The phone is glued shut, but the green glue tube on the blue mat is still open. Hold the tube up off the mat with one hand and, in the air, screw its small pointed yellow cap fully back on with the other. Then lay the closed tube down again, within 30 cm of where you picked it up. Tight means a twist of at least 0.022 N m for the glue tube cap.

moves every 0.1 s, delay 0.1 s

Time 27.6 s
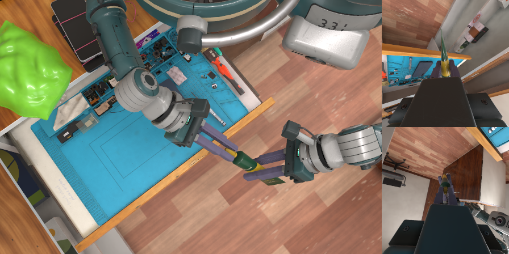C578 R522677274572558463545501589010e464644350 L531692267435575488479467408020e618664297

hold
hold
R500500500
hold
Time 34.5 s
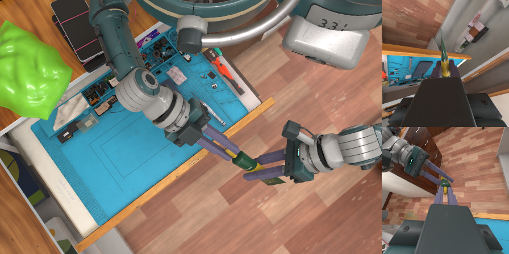C578 R523678274572558462431555452010e465648350 L531692267435575488478467408020e618664297

R500500500544535478500
R501500500544535478500
R501500500543534478500
R500500500543534478500
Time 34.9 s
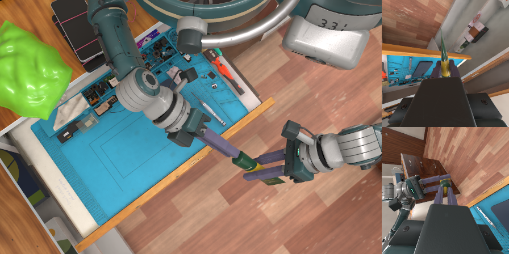C578 R523678274572558462448581527010e464646350 L531692267435575488478466408020e618664297

R500499500544535478500
R500499499539531480500
R500500499530524484500
R500500500524519488500
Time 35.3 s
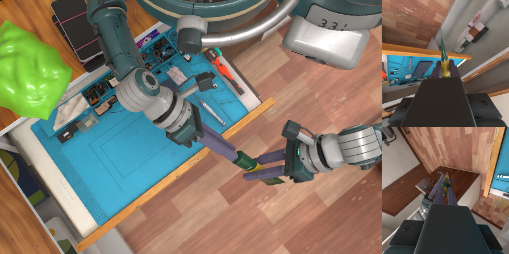C578 R523678274572558463496558582010e464645350 L531692267435575488478467408020e618664297

R500500500522518489500
R500500500492494504500
hold
hold
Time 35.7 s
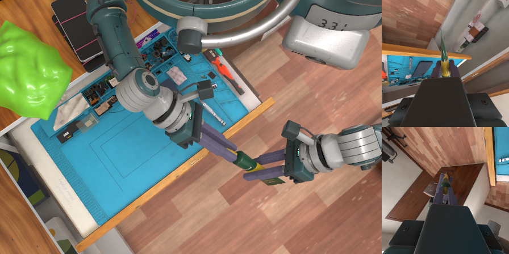C578 R523678274572558462503552585011e464645350 L531692267435575488478466408020e618664297

hold
hold
R500500500504503498500
R500500500508506496500
R500500499507505496500
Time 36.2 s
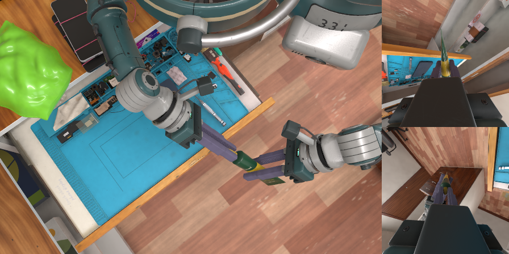C578 R523678274572558463502552585010e464645350 L531692267435575488478467408020e618664297

hold
hold
hold
R500500500500501500517
hold
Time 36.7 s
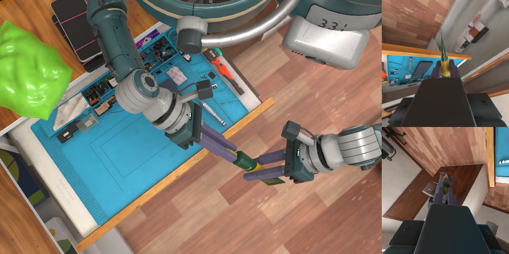C578 R523678274573558463507547588011e464645349 L531692267435575488478467408020e618664296

hold
hold
hold
hold
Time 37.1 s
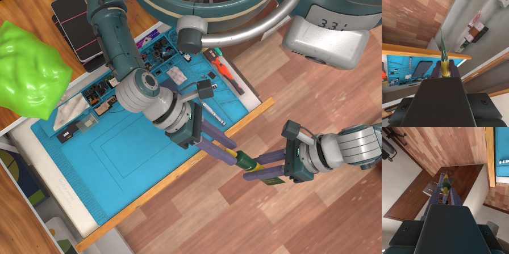C578 R523678274572558462508547588028e464645350 L531692267435575488478466408020e618664297

R498499501500500500522
R496496502
R492493505499499500500 L500500500500501500500
R489491508499498501500 L501501501498502500500
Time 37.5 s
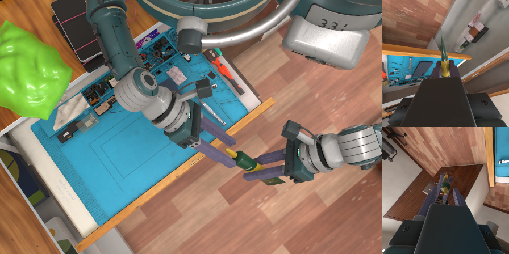C578 R522677274572558462508547588046e464645350 L531692267435575488478466408020e618664297

R491493510497496502500 L502502504495505500500
R497497509494493503500 L504504506492509500500
R504503510491490504500 L506505508490513500500
R508506509490488505500 L507505509489515499500
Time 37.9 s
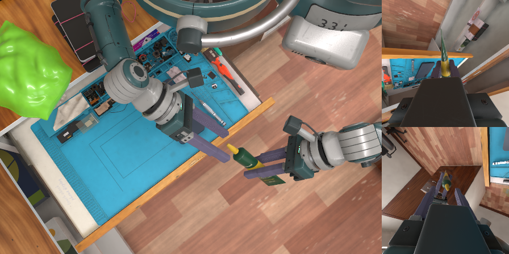C578 R519674277573558464502551586050e463643353 L532693268434574488472461412020e620665297

R510507509490488506500 L507505509489515499500
R510507509490487506500 L506505509488515499500
R509508510490487505500 L506506509488516500500
R509508510490488505500 L507506509488516500500
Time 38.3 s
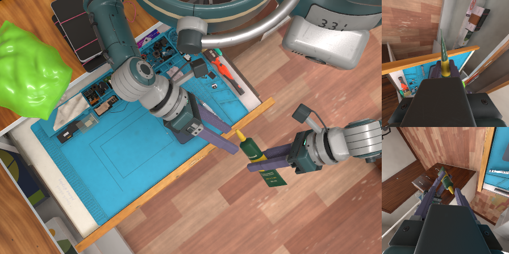C578 R522677281574559468484562576050e463644354 L535695272432573490455448427020e624667298

R509507509489488506500 L507506509489515500500
R509507509489488506500 L506505510488515499500
R510507509490488505500 L506505510488515499500
R509508509490488505500 L506506510488515500500
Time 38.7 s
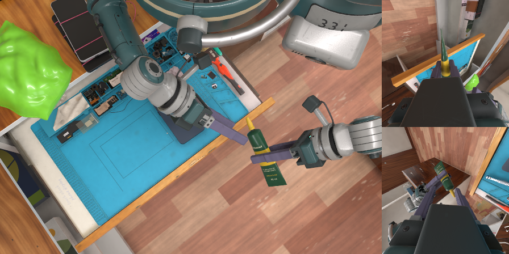C578 R526680285575560472466571562050e463644355 L537697275431572493441438449020e629668299

R509508509490487506500 L507506509488515500500
R509508509490487506500 L507506509488515500500
R509507509490488505500 L507506509488515499500
R509507509489488505500 L507506510488515500500
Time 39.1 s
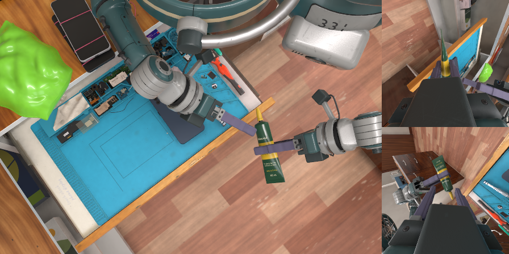C578 R530683289574562476451575544050e463645354 L540699279430571495433431474020e633669301

R509507510489488506500 L506505509489515500500
R509508509490488506500 L506505509490514499500
R509508509490488505500 L505504507491512499500
R509508508490488505500 L503503504494508500500
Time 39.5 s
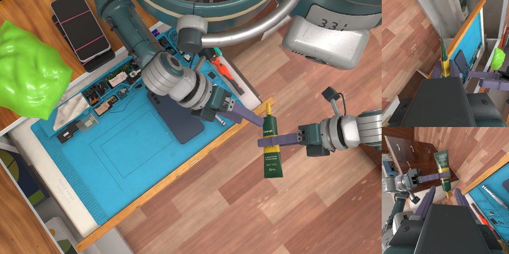C578 R534686292573565479439576523050e463646354 L543702283429571499429429500020e637669302

R511510507491489505500 L502502502497504500500
R514512504493492504500
R515513501496495502500
R512510499
